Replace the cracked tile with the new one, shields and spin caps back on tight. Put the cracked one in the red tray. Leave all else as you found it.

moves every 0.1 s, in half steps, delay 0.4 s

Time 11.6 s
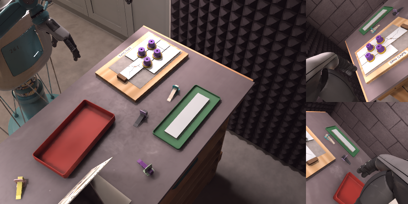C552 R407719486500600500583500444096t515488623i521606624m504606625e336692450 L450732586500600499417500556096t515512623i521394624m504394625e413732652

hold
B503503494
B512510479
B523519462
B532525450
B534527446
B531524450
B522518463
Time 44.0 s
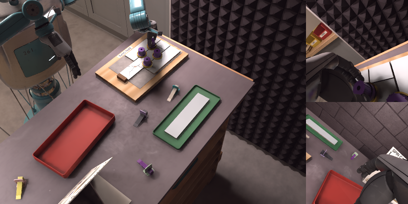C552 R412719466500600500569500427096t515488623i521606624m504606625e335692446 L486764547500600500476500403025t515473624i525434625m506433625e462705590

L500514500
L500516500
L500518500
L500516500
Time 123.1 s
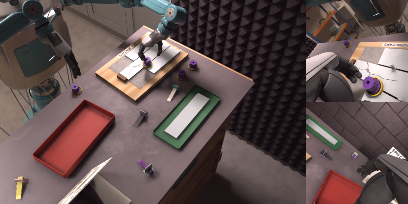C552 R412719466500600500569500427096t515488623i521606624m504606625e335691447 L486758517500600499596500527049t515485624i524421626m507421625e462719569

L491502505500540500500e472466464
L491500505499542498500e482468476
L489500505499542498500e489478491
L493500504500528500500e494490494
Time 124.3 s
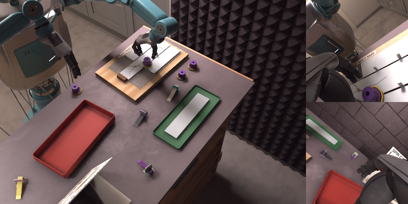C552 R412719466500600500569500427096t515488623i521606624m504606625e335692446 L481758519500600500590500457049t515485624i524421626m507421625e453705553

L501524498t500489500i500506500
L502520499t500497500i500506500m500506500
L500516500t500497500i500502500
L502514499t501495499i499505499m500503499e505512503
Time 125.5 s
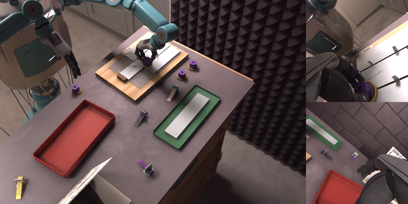C552 R412719466500600500569500427096t515488623i521606624m504606625e335692446 L482765518500600500591500459020t515470624i525435625m506436625e455711553

L502506499500404500500e536516612
L502504499500394500500e533518628
L502504499500392500500
L502504499498394499500
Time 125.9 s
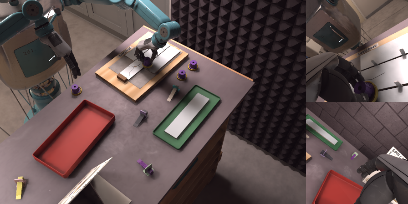C552 R412719466500600500569500427096t515488623i521606624m504606625e335692446 L482765518500600500598500479020t515471624i524435625m506436625e458711558

L502504499498394499500e496490616
L502504499498392501500
L502504499498394501500e481486587
L502504499498402501500t501481494m500507497
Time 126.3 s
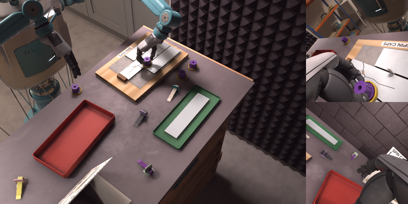C552 R412719466500600500569500427096t515488623i521606624m504606625e335692446 L482765518500600501587499550020t515471624i524435625m506436625e464713582

L501504498498412501500e483472539
L501504498498418501500e487478525
L501504498500422500500e494494514
L501504498499422498500e501508504
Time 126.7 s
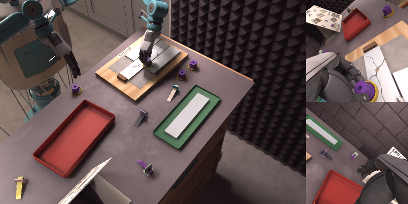C552 R412719466500600500569500427096t515488623i521606624m504606625e335692447 L482765518500600501518499598020t516471624i524435625m506437624e461710607

L502504499499416498500e507514489
L504504499500406500500
L503504497500398500500
L503504497499396498500
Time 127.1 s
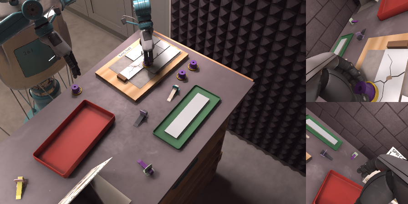C552 R412719466500600500569500427096t515488623i521606624m504606625e335692446 L482765518500600501467499594020t515472624i524436625m506437624e459707610

L504504499499394498500
L504502499499392498500e500472396
L504504499501392498500t505480494i498507498m500507498
L504502499501392498500
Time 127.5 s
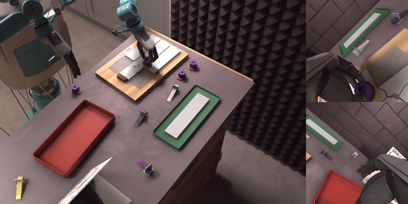C552 R412719466500600500569500427096t515488623i521606624m504606625e335692446 L481765518499600500416499554020t514472624i524437625m506437624e461706604

L502504499502392499500e484492400
L502504499502394499500
L502502499502394499500
L502504499502394499500e487524429
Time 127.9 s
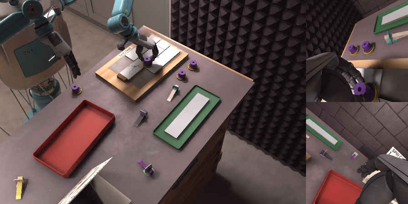C552 R412719466500600500569500427096t515488623i521606624m504606625e335691447 L482765518499600499402499479020t512472624i524437625m506436624e461701584

L501504498502416499500t507480494
L501504498499458498500
L502504499499488498500
L502504499500498500500
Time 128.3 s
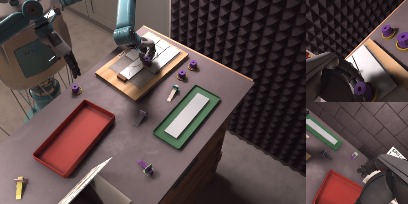C552 R412719466500600500569500427096t515488623i521606624m504606625e335692446 L482765518500600500446500416021t513472624i523437625m506436625e458702566

hold
hold
L504504499500504500500t502491498i499505499m500504499
L504506499500510500500t499500500i500501500m500501500
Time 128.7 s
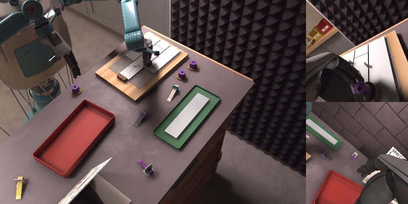C552 R412719466500600500569500427096t515488623i521606624m504606625e335692446 L482765518500600500481500402021t514471624i523436625m506436625e456704560

L504506499500520500500t500501500i500499500m500499500
L504504499500536500500t500501500i500498500m500498500
L502504499500566500500t501502500i500498500m500498500
L502500499500592500500t500502500i500497500m500498500e510476560
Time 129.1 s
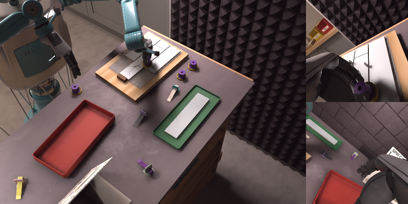C552 R412719466500600500569500427096t515488623i521606624m504606625e335692446 L482765518500600500479500402021t514471624i523435625m506435625e456704560

L500500500498602501500t500503500i500497500m500497500
L499500502498604501500t500503500m500498500e511484584
L501500502500606500500t500501500
L500500500500606500500
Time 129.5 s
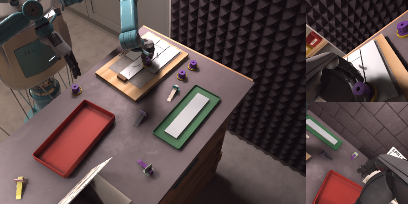C552 R412719466500600500569500427096t515488623i521606624m504606625e335692446 L482766518500600500452500412026t514474624i524433625m506433625e458703564

L500500500501604502500
L500500500501604502500
L500500500500606500500
L501500502498604501500
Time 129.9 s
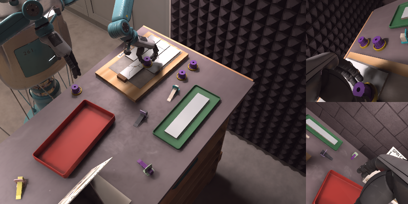C552 R412719466500600500569500427096t515488623i521606624m504606625e335692446 L482766518500600500404500471031t514477624i524430625m506430625e460700581

L502500501499598502500m500499500
L502502501499592502500
L502502499499588502500
L502500501501584502500
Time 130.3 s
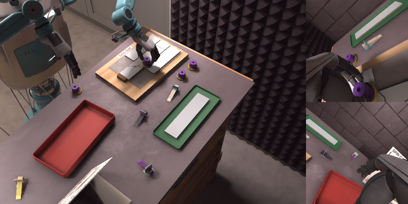C552 R412719466500600500569500427096t515488623i521606624m504606625e335692446 L482766518500600501412500547031t515476624i524430625m506430625e461706602

L502500501500584500500
L502500499500590500500t501500500
L502500499500592500500
L499500498499598502500
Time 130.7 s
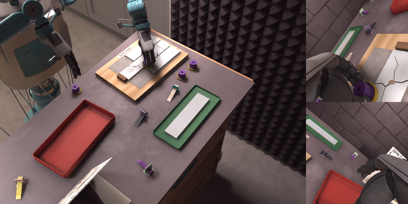C552 R412719466500600500569500427096t515488623i521606624m504606625e335692446 L482766518500600500463500593031t515476624i524430625m506430625e460713611

L499500498501604502500e516504407
L499500498500606500500
L500500500500606500500
L500502500500608500500
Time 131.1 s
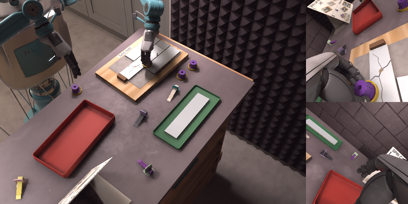C552 R412719466500600500569500427096t515488623i521606624m504606625e335692446 L482765518500600501526499596032t515476624i524430625m506430625e462716605

L500502500502606499500e481500376
L498500501504588499500
L498498501503566497500
L500502500501554498500e478478440
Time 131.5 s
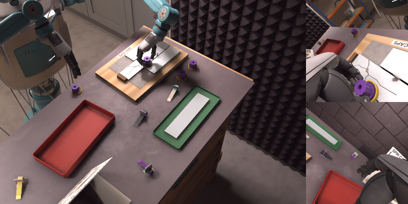C552 R412719466500600500569500427096t515488623i521606624m504606625e335692446 L482765518500600499586501551032t515476624i524430625m506430625e465718584

L500502500502552499500e469462440
L502498499501554498500e467460441
L502498499501558498500e468470449
L502498501500560500500e471476461
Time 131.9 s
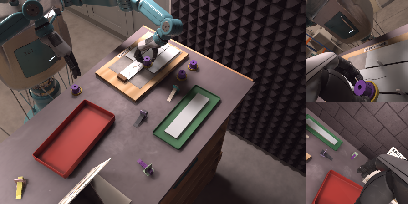C552 R412719466500600500569500427096t515488623i521606624m504606625e335692446 L482765518499600499599501489032t515476624i524430625m506430625e461718563

L501500502500554500500
L501500502502532499500
hold
hold
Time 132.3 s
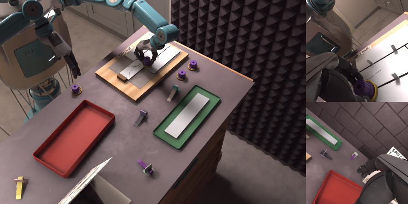C552 R412719466500600500569500427096t515488623i521606624m504606625e335692446 L482766517500600500587500450032t515476624i524430625m506430625e454711552

Li500501500m500501500
Lt500496500i500505500m500505500
hold
Lt500496500i500505500m500505500
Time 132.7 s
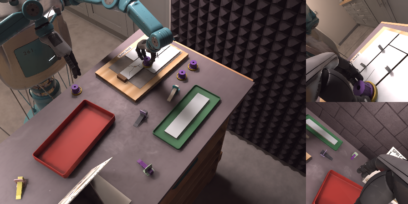C552 R412719466500600500569500427096t515488623i521606624m504606625e335692447 L482766518500600500571500430032t515476624i524430625m506430625e452709548

Lt500496501i500500499m500501500
Lt500499500
Lt500492498i499506499m500505498
Lt501481493i498513497m500512495
Lt503472489i498518495m499516493
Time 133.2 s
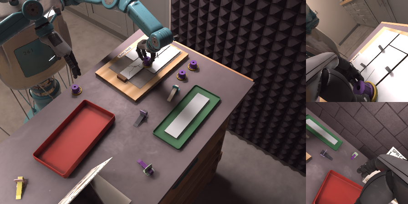C552 R412719466500600500569500427096t515488623i521606624m504606625e335692446 L482766518500600501571501430024t515473624i524434626m506433626e452709548

L500500500500480500500t503475490i498515495m499514494
L500500500500450500500t502477492
L500500500499424498500t502479492i498513496m500512495
L500500500499406498500t502480493i498512496m500511496e538508570
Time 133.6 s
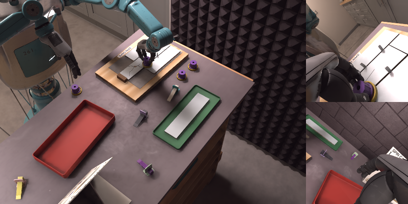C552 R412719466500600500569500427096t515488623i521606624m504606625e335692446 L482766518500600501571500430021t515470624i524435625m506435625e452709548

L500500500500398500500t502482494i498511497m500510496e543510600
L502500499498396501500t502483495i498510497m500509497e544516616
L501500498500396500500t502484495i498509497m500508497e531520629
L501500498499396498500t501485495
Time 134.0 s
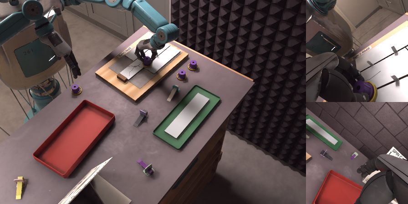C552 R412719466500600500569500427096t515488623i521606624m504606625e335692446 L482766518501600501594500465020t515470624i524436625m506435625e454710552

L501500498499396498500
Re500500500 L502500499498394499500t500484495e495488614
L502500499498394499500t500481494i498511497m500509497
L502500499498396499500t501479493i498512497m500509496
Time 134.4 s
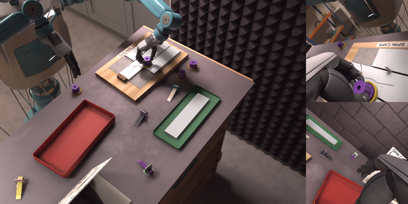C552 R412719466500600500569500427096t515488623i521606624m504606625e335692446 L482765518500600501588499548021t516471624i524435625m506435625e464713582

L501500498498404501500e480480565
L503500497498414501500
L501500498499420498500t500480493i498510497m499508497
L502500499499422498500t500480494e493492517
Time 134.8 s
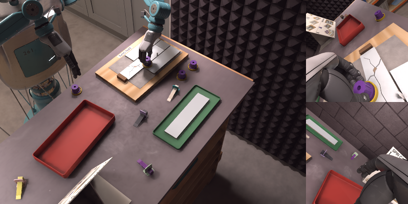C552 R412719466500600500569500427096t515488623i521606624m504606625e335692446 L482765518500600501537499593021t516471624i524436625m506436625e463712600

L504500499500422500500t501481494i499509497m499507498e501508504
L504500499502418499500t502482494i499508497e509520489
L504500499501408498500t502482495m500506498e513512467
L504500499501398498500t501483495i499507498
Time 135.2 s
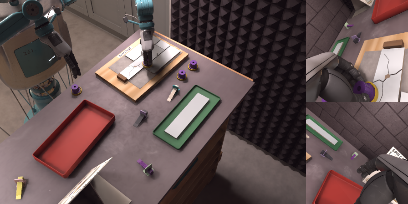C552 R412719466500600500569500427096t515488623i521606624m504606625e335692446 L481765518500600500475500597021t515472624i524437625m506436625e459707610

L504500499501394498500
L504500499501394498500t502482494
L504500499501394498500t503482495
L504500499504396499500e496474397
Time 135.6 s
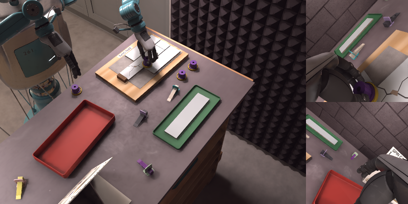C552 R412719466500600500569500427096t515488623i521606624m504606625e335692446 L481765518499600500422499563021t515472624i524437625m506436625e460710608

L502500499504396499500e489476395
L502498499504394499500
L502500499504394499500e485502408
L502500499504396499500e478496413
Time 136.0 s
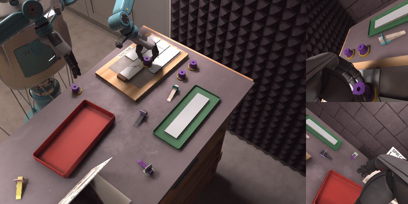C552 R412719466500600500569500427096t515488623i521606624m504606625e335692446 L482765518499600498400499491021t514472624i524437625m506436625e462705591

L502500499504396499500
L500498500502410499500e483506443
L500500500502450499500t506484495
hold
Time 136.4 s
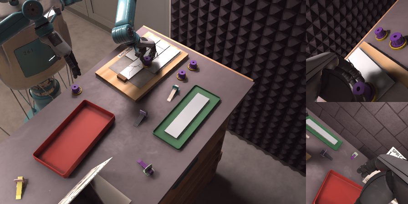C552 R412719466500600500569500427096t515488623i521606624m504606625e335692446 L482765518499600499436499424021t513472624i524437625m506436625e460703571

hold
L502500499
Lt502490497i499505498m500505498
L502500499500506500500t500498500i500501500m500501500
